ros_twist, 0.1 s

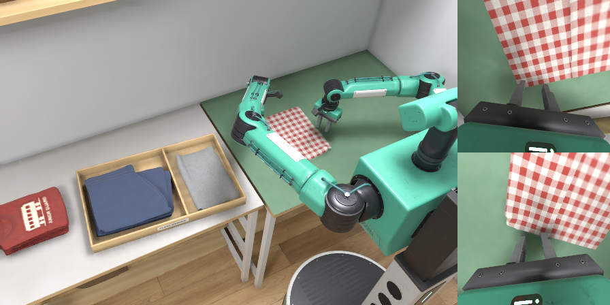R 585 -124 855, 0 0 -100, 91 42 0, 31. L 749 119 843, 0 0 -100, -90 44 0, 36. Base. Camera -338 843 2166, 57 -31 -76, -45 -89 3

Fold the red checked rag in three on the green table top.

right_twist: {linear: {x: 0.031, y: -0.011, z: -0.013}, angular: {x: 0.03, y: 0.01, z: 0.69}}
right_gripper: {position: 0.035}
left_twist: {linear: {x: -0.061, y: 0.009, z: 0.003}, angular: {x: -0.01, y: -0.02, z: -0.69}}
left_gripper: {position: 0.036}
cmd_vel: {linear: {x: 0.000, y: 0.000}, angular: {z: 0.00}}
